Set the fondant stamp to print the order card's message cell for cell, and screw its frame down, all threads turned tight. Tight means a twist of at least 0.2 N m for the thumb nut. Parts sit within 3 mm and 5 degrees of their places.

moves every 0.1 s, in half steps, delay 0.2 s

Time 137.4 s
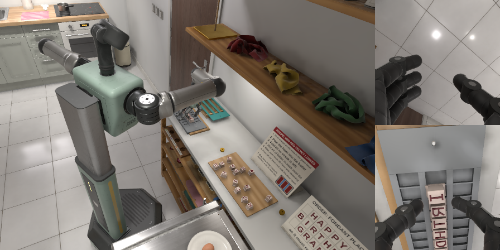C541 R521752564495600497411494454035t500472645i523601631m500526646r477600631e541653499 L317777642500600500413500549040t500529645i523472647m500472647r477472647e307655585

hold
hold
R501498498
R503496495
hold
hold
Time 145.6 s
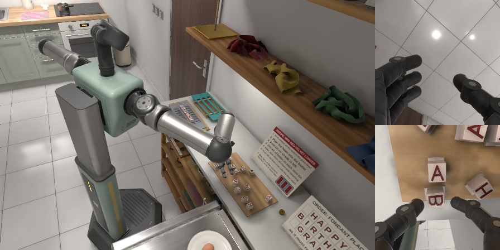C541 R553756467503600495552494415030t500474645i523602630m500523646r477602629e535662404 L317777641500600500413500549040t500529645i523472647m500472647r477472647e307655586

R499510498t500502501i500499500m500498501r500502498
R499504498t500503501i500502499m500498502
R499502498t500503500i500502499m500494499r500505496
Rt500513495i500497503m500479491r500501499
Rt500521490i500494505m500468482r500497503
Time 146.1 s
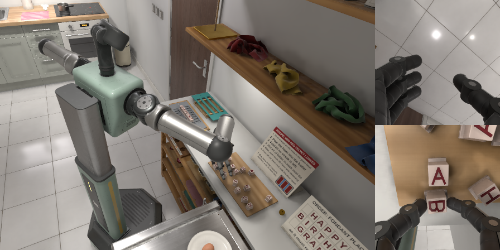C541 R552760467503600495553494415023t500478645i523602630m500519647r477598633e536661405 L317777641500600500413500549040t500529645i523472647m500472647r477472647e307655585

R499494498t500520491i500494505m500472485r500493505
R499484498t500522490i500494505m500469484r500494505
R499474498i500494505r500493505
R499464498i500493505r500493504
R496462509500506500500
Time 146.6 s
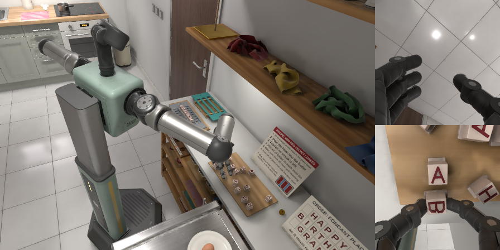C541 R553758467503600495553494415017t500481644i523596635m500516645r477594636e536662404 L317777641500600500413500549040t500529645i523472647m500472647r477472647e307655585

R489466528500516500500r500494503
R481474557500528500500i500496502r500493504e536478552 Le498500501
R472486585500542500500i500496503r500493504e551470585
R465496605500554500500i500495503r500493503e557468606
R464498614501558502500e551472621
